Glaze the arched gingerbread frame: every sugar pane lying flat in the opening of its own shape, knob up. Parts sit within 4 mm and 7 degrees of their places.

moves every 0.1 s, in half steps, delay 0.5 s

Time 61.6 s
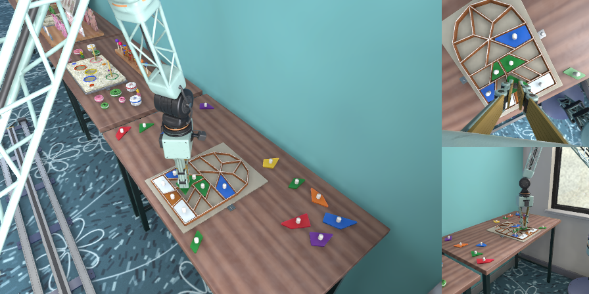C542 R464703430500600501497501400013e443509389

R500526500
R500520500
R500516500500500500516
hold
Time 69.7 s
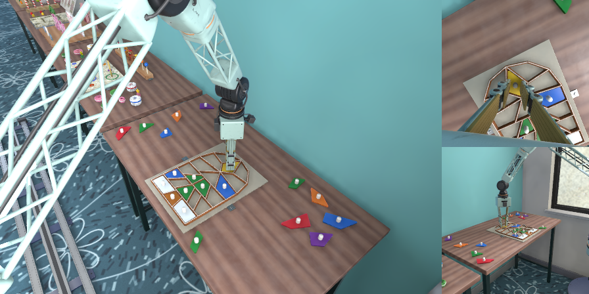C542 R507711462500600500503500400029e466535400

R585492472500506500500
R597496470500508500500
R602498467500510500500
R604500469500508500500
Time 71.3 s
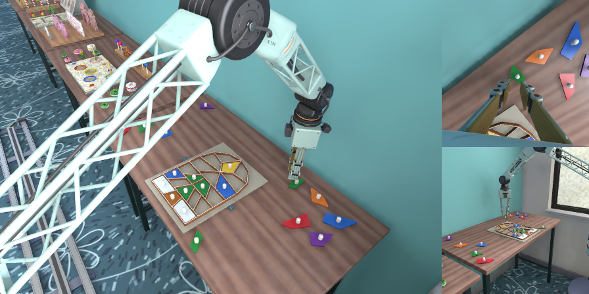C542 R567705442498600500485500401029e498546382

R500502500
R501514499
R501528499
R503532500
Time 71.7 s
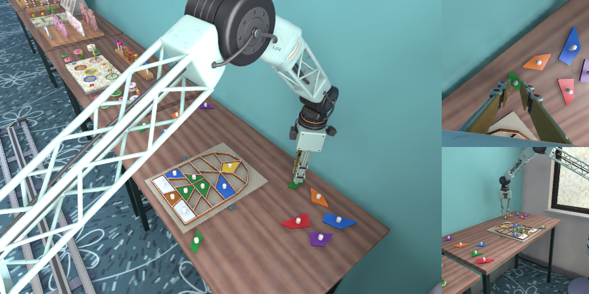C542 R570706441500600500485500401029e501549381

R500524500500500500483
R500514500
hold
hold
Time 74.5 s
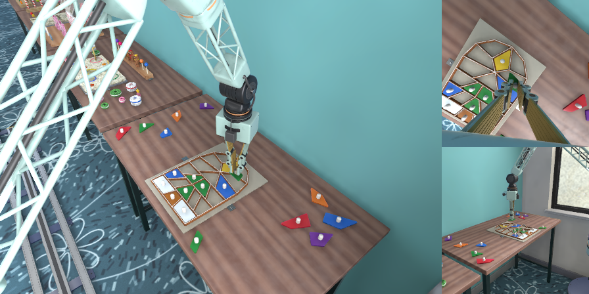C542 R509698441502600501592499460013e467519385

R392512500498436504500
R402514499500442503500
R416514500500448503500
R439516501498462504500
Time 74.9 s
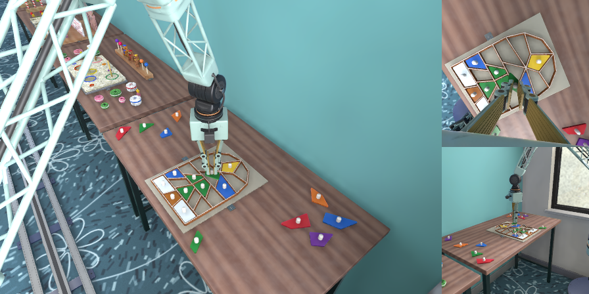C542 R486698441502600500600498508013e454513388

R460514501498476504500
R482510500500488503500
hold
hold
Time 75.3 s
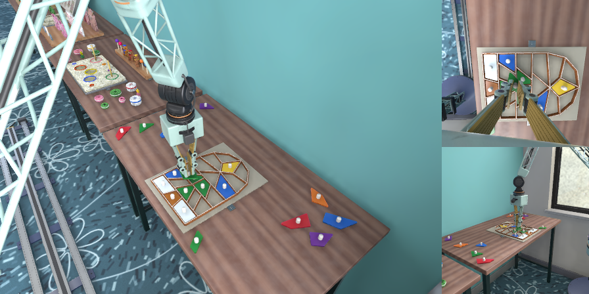C542 R465700441502600501586498550013e442511392

R503498500500502503500
hold
hold
R499516501
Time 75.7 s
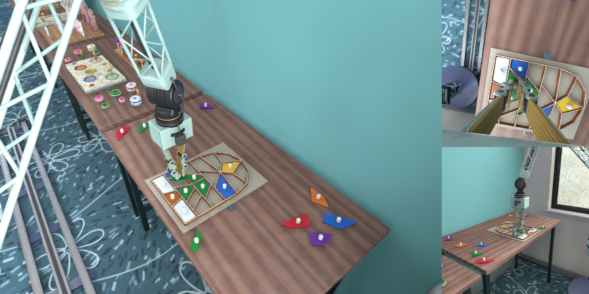C542 R457703442501600500577499564013e437512395

R500532503
R501538501
R500528500
R499518499
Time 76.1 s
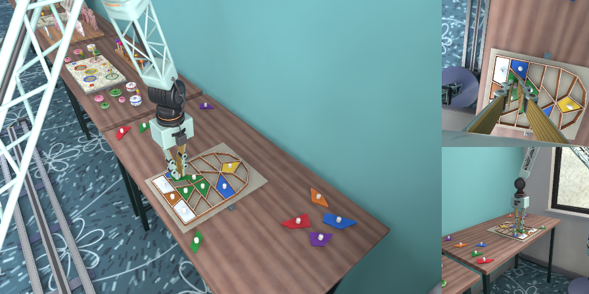C542 R457703441500600500577500563013e437512394

R500514500501500499516
R500508500
hold
R500500500
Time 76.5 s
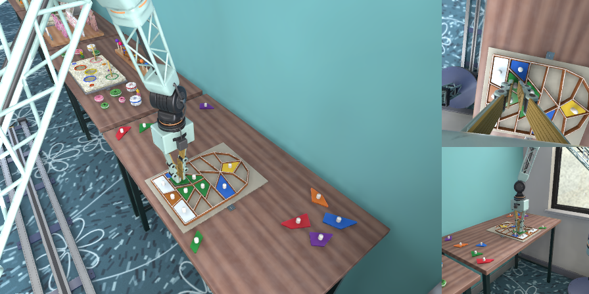C542 R457708442500600499577501563013e439515398

R500498500
R500486500
R499470501
R497462508500502500500
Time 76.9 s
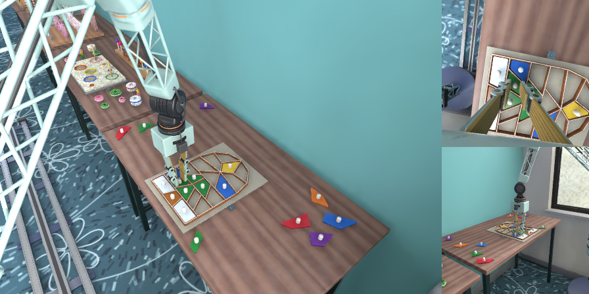C542 R457711442500600500577500563030e439518399

R493466522500506500500
R488474546499512501500
R479482567499516501500
R473490589500522500500
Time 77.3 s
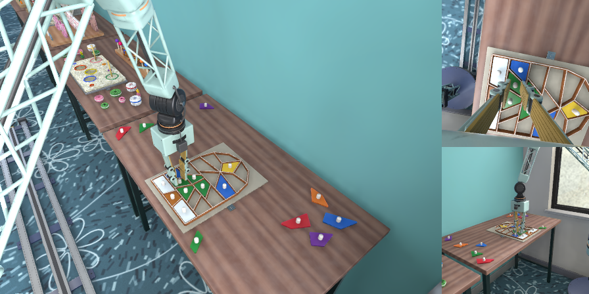C542 R457709442500600500577500563029e439517399

R466494603500526500500
R467498610500528500500
R467500610503528500500
R466502609504528499500
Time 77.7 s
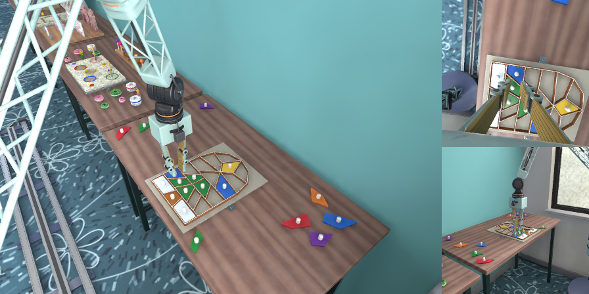C542 R456702448500600500581500559029e436513397

R466502609504528499500
R467504610504526502500
R467506610504526502500
R467508610506528500500
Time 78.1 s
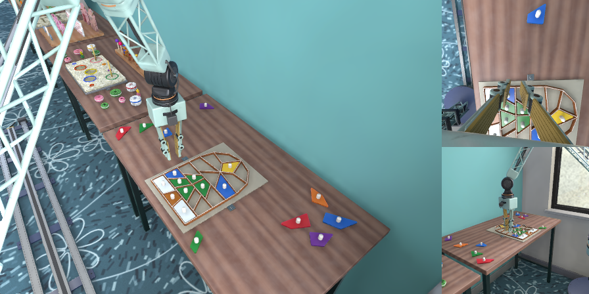C542 R449701470500600498591501542029e429519405

R466512609504528499500
R469516597504526499500
R474520585506522500500
R483518561506516500500
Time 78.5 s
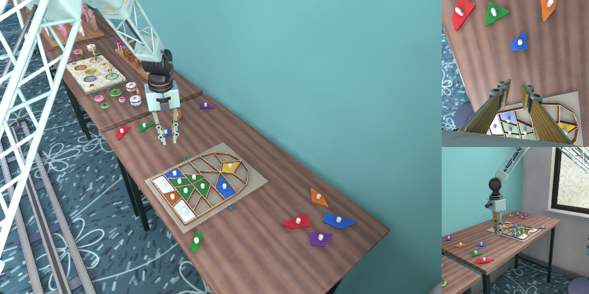C542 R443701492500600498597501524029e424529414

R489514542506510500500
R493510519
hold
hold
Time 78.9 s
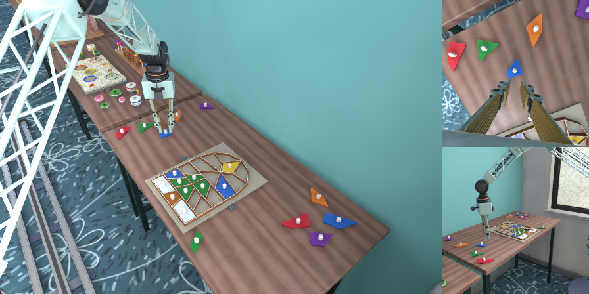C542 R436704514500600497600500504029e419542425

hold
R503514500
R503528500
R501534501
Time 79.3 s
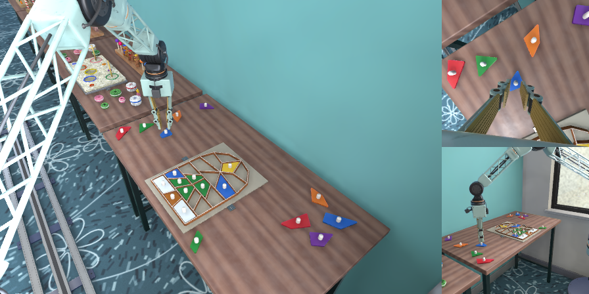C542 R434706521500600499600500498029e417550430

R500524500
R500512500
hold
hold
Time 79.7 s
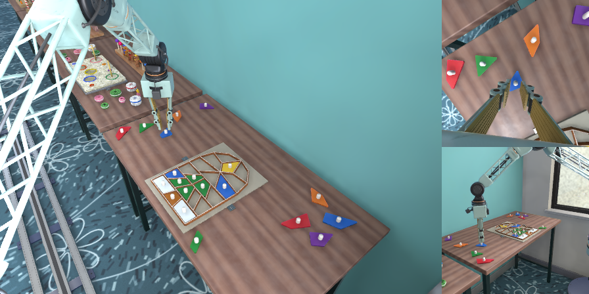C542 R434707521500600500600500498029e417550429

R500498500500500500482
hold
hold
hold
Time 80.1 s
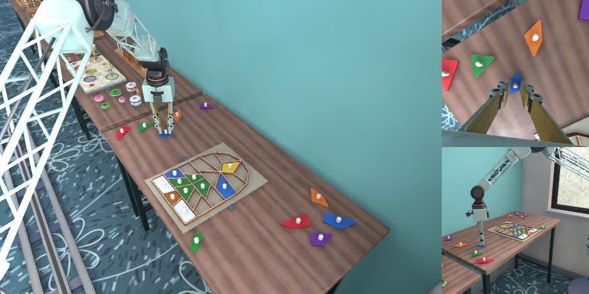C542 R434712521500600500600500498029e418553431

R500498500
R500482500
R500462500
R503448492
R510448478
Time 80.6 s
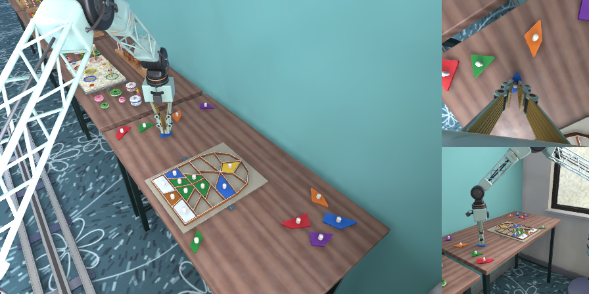C542 R434712521500600500600500498014e418553431

R521456454
R529464434500498500500
R537478416
R544488402499496501500
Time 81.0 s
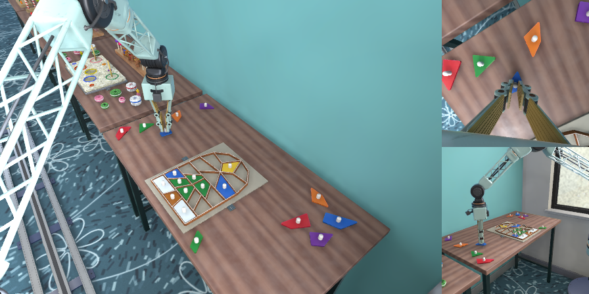C542 R434709521500600500600500498013e417551430

R547494396
R545498395496496501500
R545500395
R547500396496496498500
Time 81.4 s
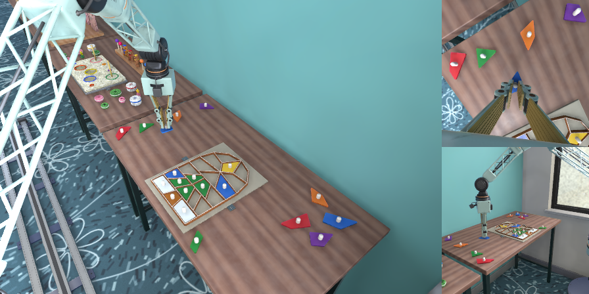C542 R438699512500600501600500498013e419539423

R547500396
R547500396494498500500
R547502396494498500500
R547500396496496501500
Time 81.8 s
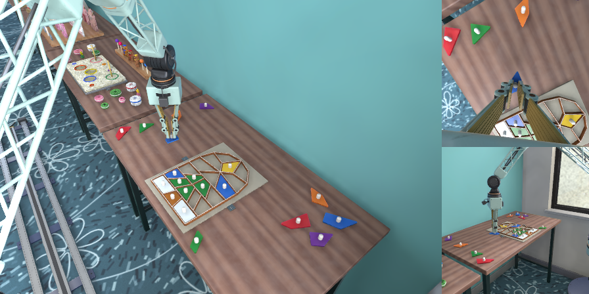C542 R446698492500600502600500501013e426527412

R545500395
R547500396496496498500
R547502396
R547504396496498498500
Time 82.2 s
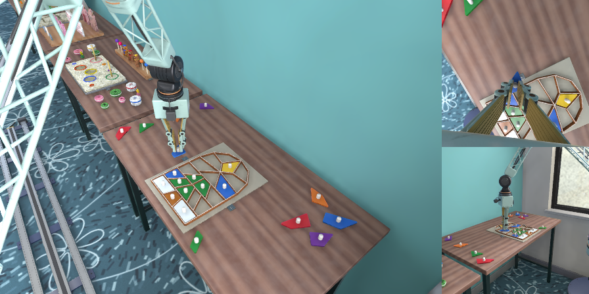C542 R454698473500600502600500503013e432518403

R547508396496496501500
R544512399
R540514407496498498500
R535516420496498498500
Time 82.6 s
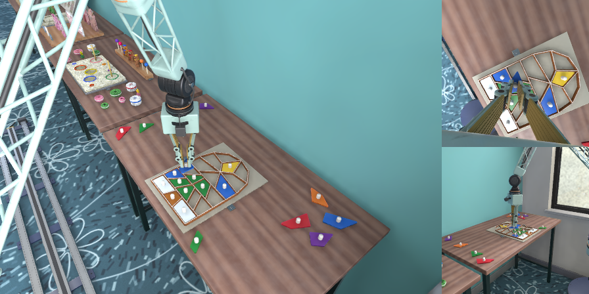C542 R465698448500600502600500505013e440511393

R526516442
R519516461
R508510482
hold
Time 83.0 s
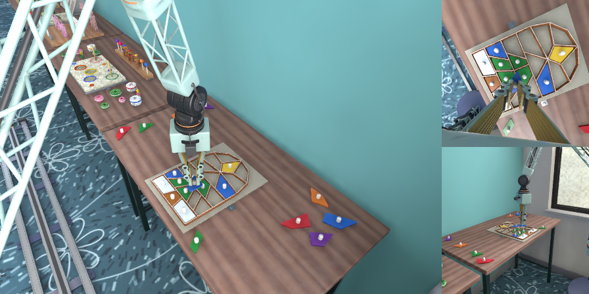C542 R474699427499600502600501508013e449507383

hold
hold
R501516501499498499500
R500532500
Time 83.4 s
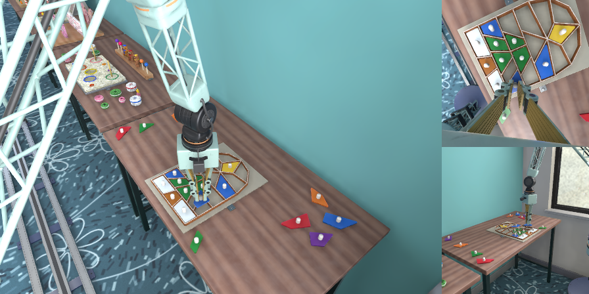C542 R480702413499600501600501508013e456507378

R500536500
R500528497
R500520500
R501516501500500500516
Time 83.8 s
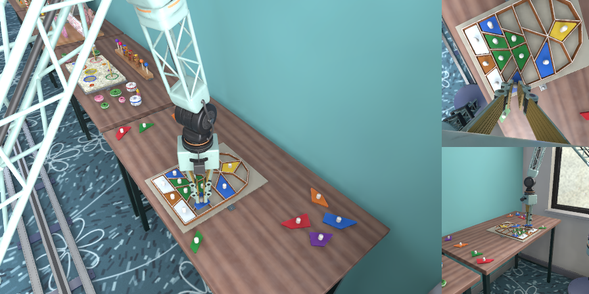C542 R480703413500600500600500508013e456508379

hold
hold
hold
hold
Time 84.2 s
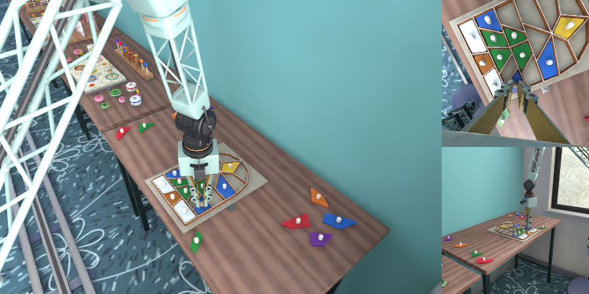C542 R480709412500600500600500509013e459512383

hold
R500498500
R500486500
R501470499
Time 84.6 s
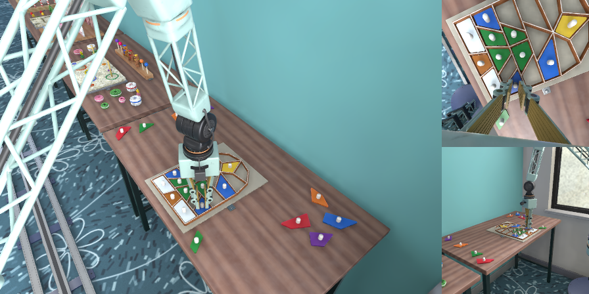C542 R480711413500600500600500509025e460514384

R509462498
R523466496
R549474491500502500500
R572482487
R594488482500504500500
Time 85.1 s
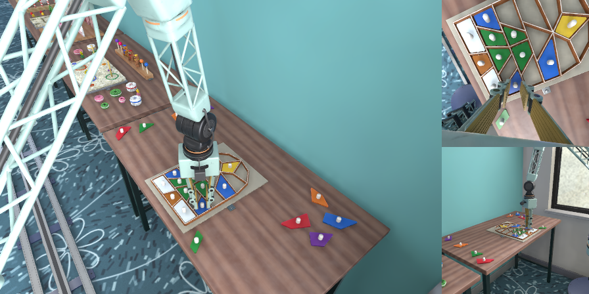C542 R480710413500600500600500509030e459513383

R607494482500506500500
R613498479500506500500
R616500479
R614502478500504497500
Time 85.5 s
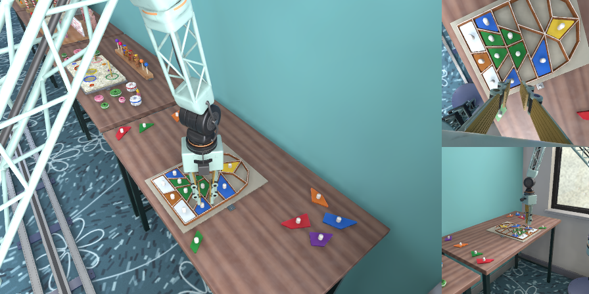C542 R485703412500600500600500509029e459508378

R614502478499506496500
R613504479499506496500
R614506481499504496500
R614508481499504496500
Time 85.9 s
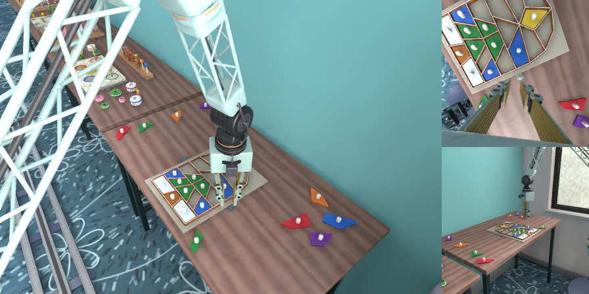C542 R503701408499600500600501506029e471510370

R613512479500504494500
R603516480500504494500
R587516483502504496500
R564516491
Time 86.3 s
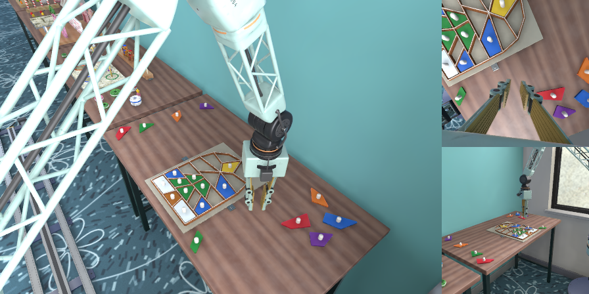C542 R530701403498600500600502502030e484516364

R541516492499502496500
R519510497
R506504500
hold
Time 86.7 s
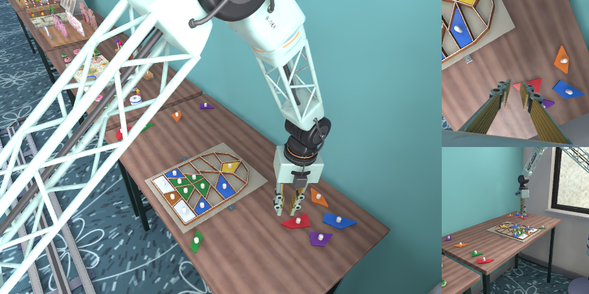C542 R553703398498600500600502500029e496524359

hold
R499516501
R500528500
R500534500
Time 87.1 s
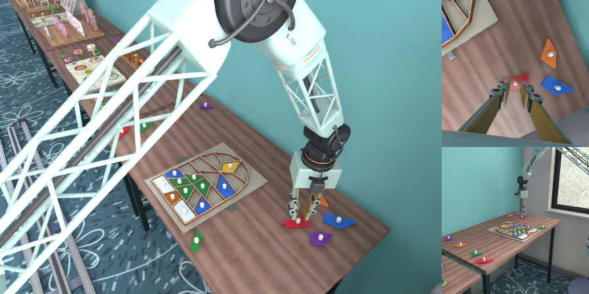C542 R563706397499600500600501498029e502529357

R500524500500500500482
R500512500
hold
hold
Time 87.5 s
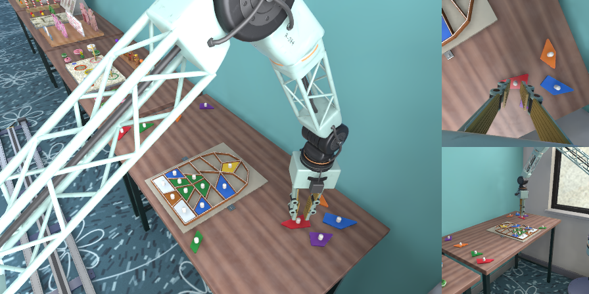C542 R563707397500600500600500498030e502529358

hold
hold
R500496500
R500480500
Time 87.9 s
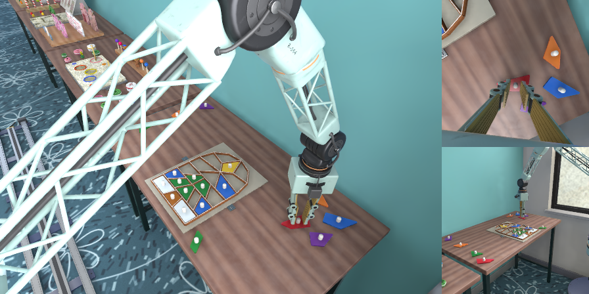C542 R563712396500600500600500498028e504532359

R499462501
R493448507500496500500
R483448518500490500500
R466456534500476500500
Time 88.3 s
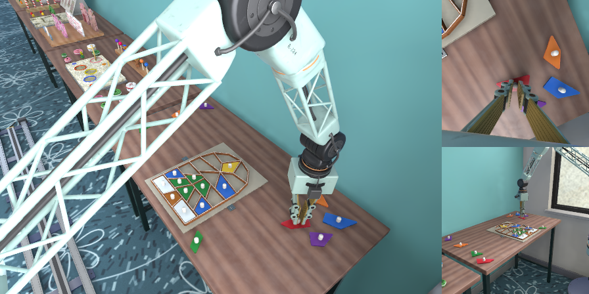C542 R563712396500600500600500498013e504532359

R451464550500464500500
R434478564499452501500
R425488575499444501500
R421496582500440500500
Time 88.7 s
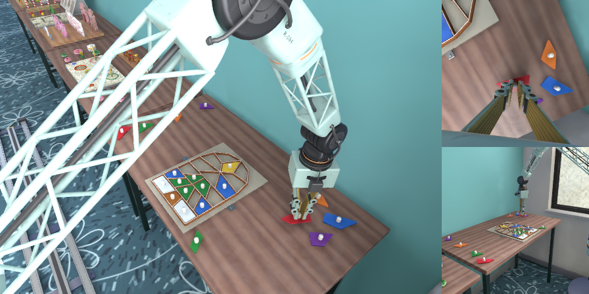C542 R562704397500600500600500500013e501528358

R419500581501440501500
R421500579501440501500
R422502578500440503500
R421500579500442503500
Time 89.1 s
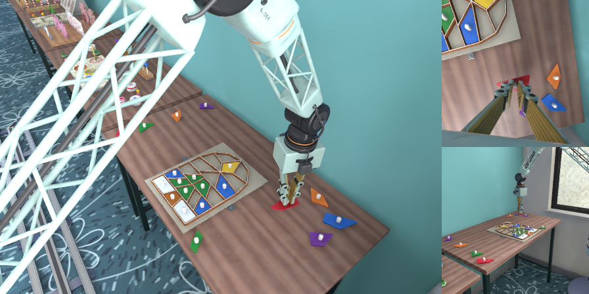C542 R551698408500600500596500528013e492522362

R421502579501442501500
R419500581503440503500
R421500579503440503500
R423502579503442503500
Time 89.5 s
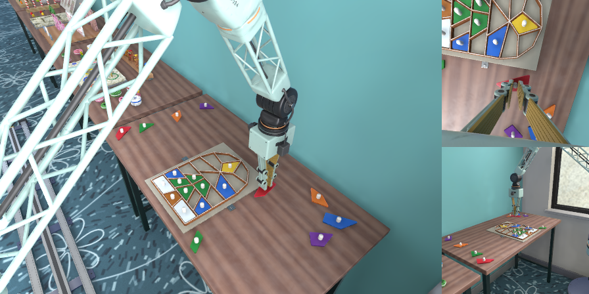C542 R534698425501600500575499566013e482521373

R421504579501442501500
R421506579501442501500
R422510578501442501500
R430512571503448503500
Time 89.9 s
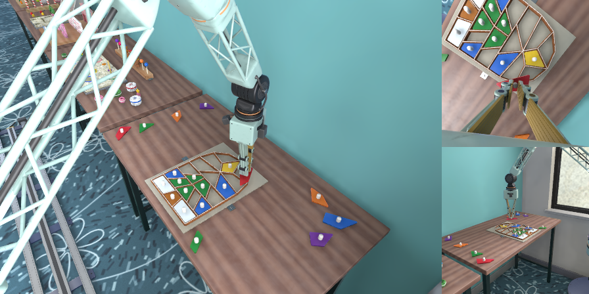C542 R518698442501600499540500592013e471522384

R437516562503454503500
R457516544503466503500
R472514528504478502500
R488510514504490502500
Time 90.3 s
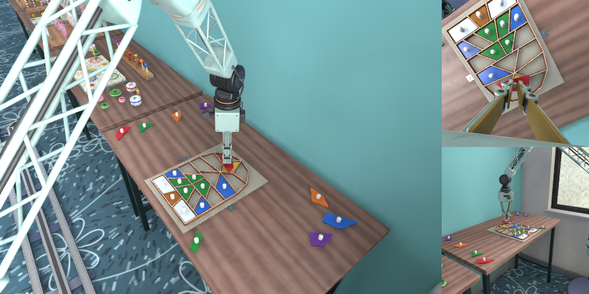C542 R502699459501600499499501600013e461524394

hold
hold
hold
R501514499
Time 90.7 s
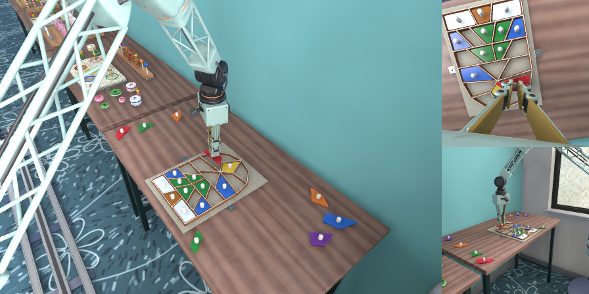C542 R490702471501600499469501595013e453528402

R503530500
R503536500
R500528500
R500518500
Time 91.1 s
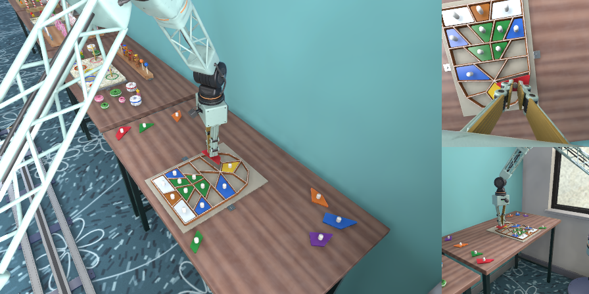C542 R489703472500600500466500594013e453529403

R500514500500500500516
R500508500
hold
hold
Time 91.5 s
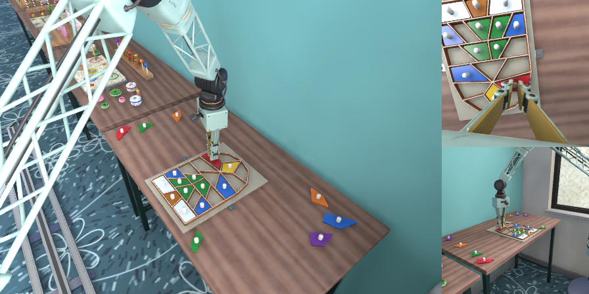C542 R490708472500600500466500594013e454532405

hold
hold
R500498500
R500484500
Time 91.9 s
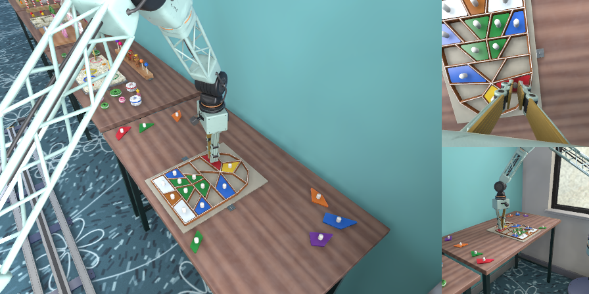C542 R490711471500600500466500594014e455534406

R499470501
R491462505
R482468513
R463474528
R444480542
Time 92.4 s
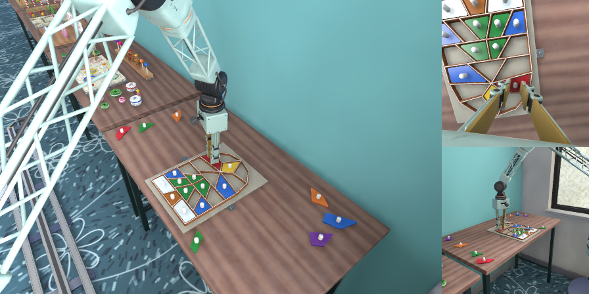C542 R489711472500600500466500594029e455534406

R425490554
R415494561500498500500
R410498565500498500500
R410498567
